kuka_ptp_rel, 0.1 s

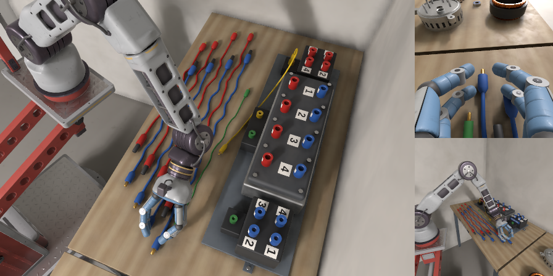R joints 86 44 108 -83 56 -122, 134 -589 45, -81 -23 -54, -26 96 -2, 23, tips 18 -20 146, 18 20 147, -18 34 148, -18 -20 147. Torso joints 361. Base. Camera 30 -827 852, 41 34 -85, 64 -77 1

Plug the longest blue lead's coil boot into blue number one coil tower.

PTP_REL {A1 -0.03, A2 -0.06, A3 0.01, A4 0.06, A5 0.02, A6 -0.06}
GRIP(23.6)
SET_middle({middle_x 0.0, middle_y -6.5, middle_z -0.9})
